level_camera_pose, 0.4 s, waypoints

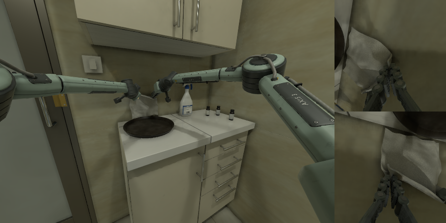R -89 94 759, -45 41 79, -87 0 -49, 3. L -205 87 692, -20 23 95, -70 -71 2, 2. Camera 1118, 0 27 96, 100 0 0
R478523440455541579413500451003 L449522423480523595430429502002

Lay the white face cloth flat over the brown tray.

R487542410463571560415500447006 L458542393478547585426435517000
